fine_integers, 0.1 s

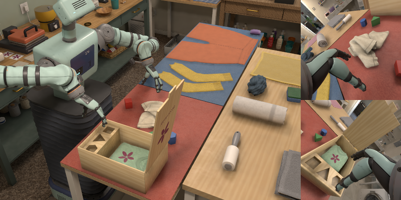R 413 -331 221, 0 0 -100, 100 0 0, 81, tips 13 -10 103, 18 89 104, 3 90 105. L 405 145 86, -14 -16 -98, -98 13 12, 81, tips 13 10 103, 18 -89 104, 3 -89 105. Base. Camera 1075 -1083 1004, -39 71 -58, 89 46 -3
41338,-33114,22138,-22223,-22195,41,8060,1260,-1033,10330,1784,8897,10428,338,8961,10529,40507,14539,8593,19362,-21910,416,8060,1269,1027,10333,1783,-8898,10428,344,-8947,10526,0,0,0

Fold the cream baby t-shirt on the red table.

41306,-33129,22140,-22218,-22204,31,8060,1258,-1031,10331,1784,8896,10429,337,8960,10529,39998,10918,9119,19387,-23014,212,8060,1268,1027,10333,1784,-8897,10428,344,-8946,10526,-4,-3,3
